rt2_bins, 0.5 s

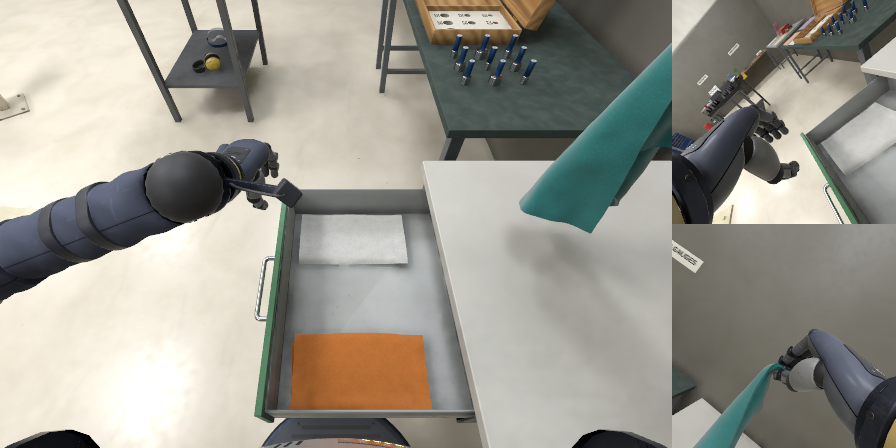R 492 -429 1391, 28 -72 -64, 23 -60 77, 0, tips 17 40 125, 21 55 127, 4 49 127, -12 47 121, -28 49 109. L 497 119 1004, 26 -4 -97, -95 14 -26, 47, tips 15 -16 124, 21 -78 126, 4 -78 125, -13 -79 122, -28 -80 109. Base. Head 0 54. Camera 123 0 1409, 59 0 -81, 0 -100 0

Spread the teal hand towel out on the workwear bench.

0 132 133 127 128 128 131 255 128 128 128 128 128 128 128 128 128 128 128 128 128 128 128 129 124 127 128 128 126 132 128 128 128 128 128 128 128 128 128 128 128 128 128 128 128 128 128 124 128 128
